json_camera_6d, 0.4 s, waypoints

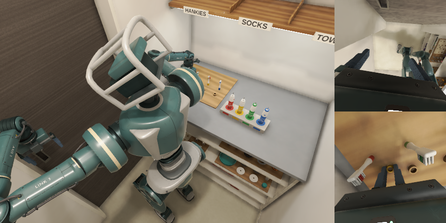R 159 -240 1392, 8 64 77, 71 51 -50, 20. L -530 184 813, 8 64 76, 72 -57 40, 110. Base. Camera 943, -9 -64 -76
{"right": {"position": [0.159, -0.240, 1.392], "rotation": [0.703, -0.582, 0.409, 0.707, 0.505, -0.495], "gripper": 0.020}, "left": {"position": [-0.530, 0.184, 0.813], "rotation": [-0.693, -0.513, 0.507, 0.716, -0.572, 0.400], "gripper": 0.110}, "base": [0.000, 0.000, 0.000]}

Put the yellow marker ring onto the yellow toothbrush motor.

{"right": {"position": [0.162, -0.250, 1.371], "rotation": [0.700, -0.584, 0.412, 0.710, 0.499, -0.497], "gripper": 0.011}, "left": {"position": [-0.530, 0.184, 0.813], "rotation": [-0.693, -0.513, 0.507, 0.716, -0.572, 0.400], "gripper": 0.110}, "base": [-0.001, 0.000, 0.000]}
